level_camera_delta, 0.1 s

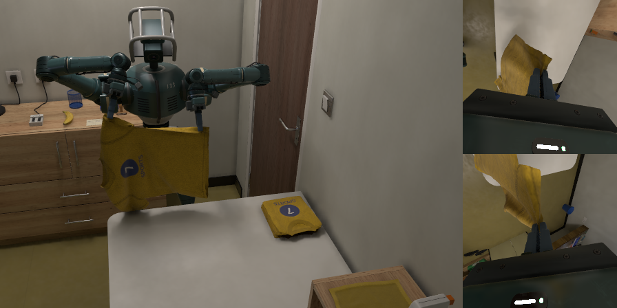R -433 804 1602, -16 82 -55, 37 -46 -80, 3. L -99 895 1688, 13 87 -47, 22 -49 -84, 3. Base. Camera 2077, 2 51 86, 100 -3 0

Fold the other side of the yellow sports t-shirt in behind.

R504513483500500500497 L504514486500500500497
